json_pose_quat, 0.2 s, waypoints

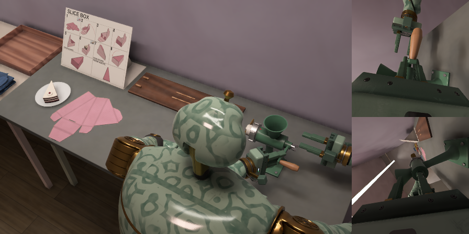R 538 -105 1036, -3 100 1, -22 0 -98, 38. L 443 -60 1024, 83 -53 -16, -19 1 -98, 16. Base. Camera -385 -302 2119, 54 44 -72, 55 -83 -9
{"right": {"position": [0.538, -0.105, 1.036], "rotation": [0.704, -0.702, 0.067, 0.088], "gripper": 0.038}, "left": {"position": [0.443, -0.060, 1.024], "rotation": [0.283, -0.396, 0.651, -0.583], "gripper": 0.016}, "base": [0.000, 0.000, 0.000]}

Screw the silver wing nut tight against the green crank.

{"right": {"position": [0.533, -0.114, 1.031], "rotation": [0.704, -0.703, 0.064, 0.084], "gripper": 0.046}, "left": {"position": [0.443, -0.059, 1.025], "rotation": [0.282, -0.397, 0.650, -0.583], "gripper": 0.000}}
